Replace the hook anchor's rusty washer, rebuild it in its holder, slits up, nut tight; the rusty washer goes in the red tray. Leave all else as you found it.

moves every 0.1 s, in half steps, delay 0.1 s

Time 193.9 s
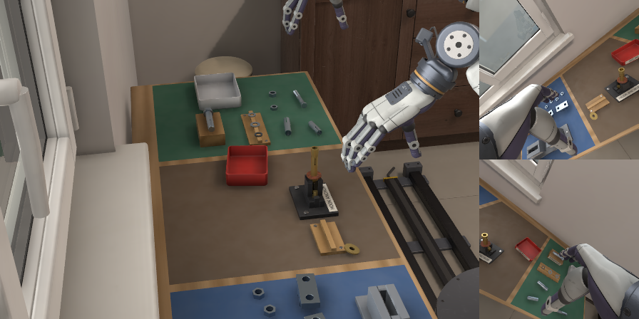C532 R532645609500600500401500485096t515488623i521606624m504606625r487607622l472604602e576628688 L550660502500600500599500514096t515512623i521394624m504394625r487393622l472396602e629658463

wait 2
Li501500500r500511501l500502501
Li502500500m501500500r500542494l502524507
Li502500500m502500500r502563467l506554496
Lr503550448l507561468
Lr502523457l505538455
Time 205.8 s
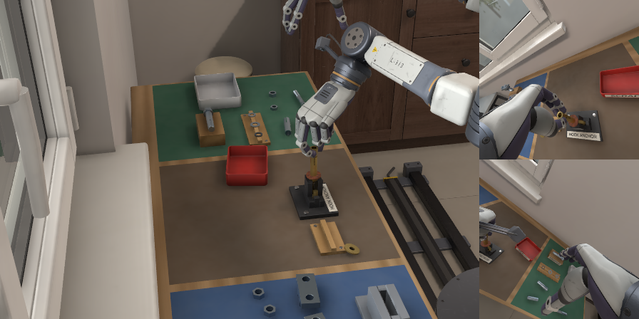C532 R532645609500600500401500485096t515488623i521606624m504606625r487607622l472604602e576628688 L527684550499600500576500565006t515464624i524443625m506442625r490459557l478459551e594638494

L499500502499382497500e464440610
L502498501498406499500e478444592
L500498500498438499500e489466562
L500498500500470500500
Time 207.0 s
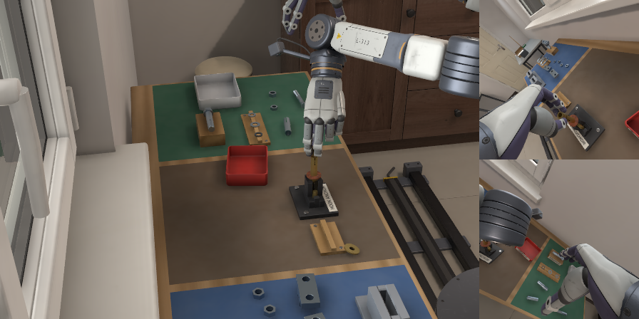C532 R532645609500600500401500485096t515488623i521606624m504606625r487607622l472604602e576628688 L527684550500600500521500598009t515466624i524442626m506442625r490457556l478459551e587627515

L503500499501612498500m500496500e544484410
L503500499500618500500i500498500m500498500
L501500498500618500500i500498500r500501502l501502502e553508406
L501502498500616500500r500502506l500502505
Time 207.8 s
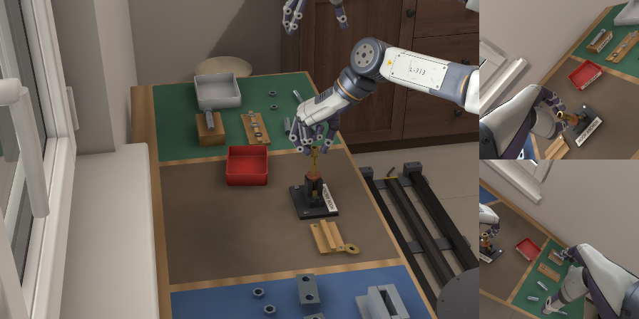C532 R532645609500600500401500485096t515488623i521606624m504606625r487607622l472604602e576628688 L527684550500600499598499480017t515469624i524437626m506437625r490459561l478461556e605628483

L496502498502588501500r500501503
L498502499502588501500l501500502
L497500501501588498500r500499502e476574512
L498500499500592500500e463592528
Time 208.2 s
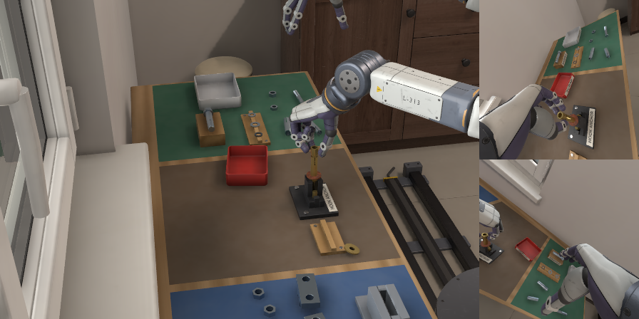C532 R532645609500600500401500485096t515488623i521606624m504606625r487607622l472604602e576628688 L527684550500600500568500427017t515469624i524437626m506437625r490461565l479461559e606636479

L498504499500602500500l500500501e451576551
L500502500500600500500t500496500i499506500m500504500
L501498503500576500500
L502498501500540500500t500496500i500506499m500504500
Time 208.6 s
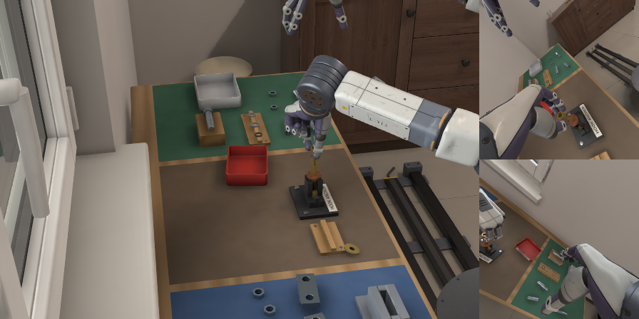C532 R532645609500600500401500485096t515488623i521606624m504606625r487607622l472604602e576628688 L527684550500600500507500400013t515467624i524440626m506439625r490460566l479461560e598650488

L501500498500502500500t500501500i500504499m500504500
L499500497498466499500i500501500m500504501
L499500497498426499500t500496499i499501500m501500500
L500500500499402502500t501489497i499503499m500501498r500500498l500500498
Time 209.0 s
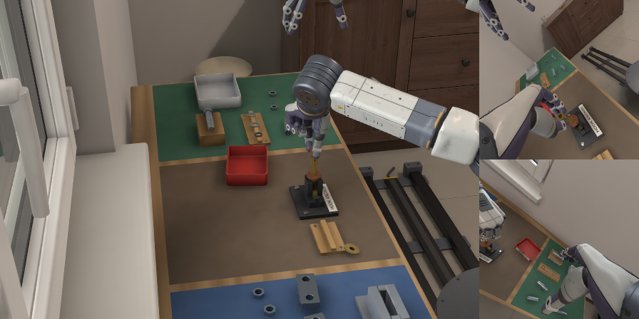C532 R532645609500600500401500485096t515488623i521606624m504606625r487607622l472604602e576628688 L527684549501600500513500401010t515468625i524443626m506443626r490460566l478461560e596650490

L502500501501398503500t502484496i499506498m500503497r500500497l501500497e546472445
L502500501501404503500t502486495i499507497m499507496
L502498501500404500500t503487496r500500497l501499497
L501500503500404500500i498507497r500500497
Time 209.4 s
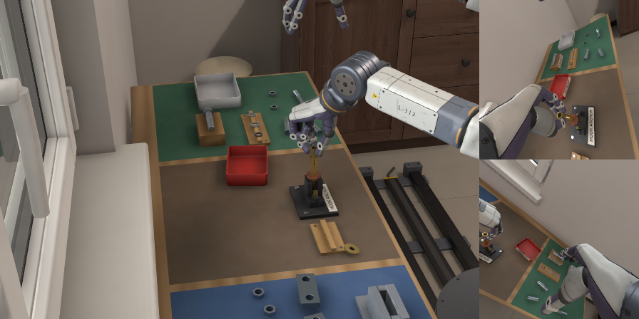C532 R532645609500600500401500485096t515488623i521606624m504606625r487607622l472604602e576628688 L527684549500600499574500432006t514464624i524444625m506441625r490460563l479461557e605646480

L499498502500402500500l501500498e489484512
L499498502502398501500r500500497l500500498
L499498502502390501500
L499498502500386500500r500499497l500500498e452470563
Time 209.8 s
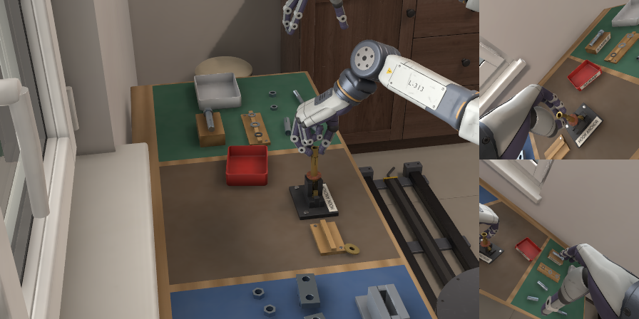C532 R532645609500600500401500485096t515488623i521606624m504606625r487607622l472604602e576628688 L527684550500600500600500495006t515464624i523444625m506441625r490460560l479460554e604642481

L499498502498382499500
L497498501498380499500l500499498
L499500502498380499500e447478599
L501500503498380499500r500499499e456450608
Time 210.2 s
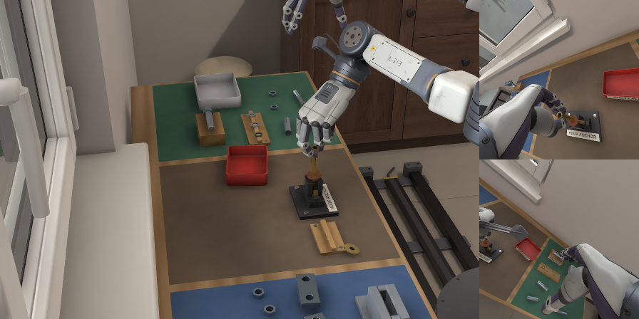C532 R532645609500600500401500485096t515488623i521606624m504606625r487607622l472604602e576628688 L527684550500600501571499570006t515464624i523444625m506441625r490459557l479460552e594638495

L502498501498388499500e469436605
L500498500498416499500e483448581
L498498499498452499500t502491497i499505498m500505498l500499500
L500498500500492500500t500497500i500501500m500501500l500499500e500484513
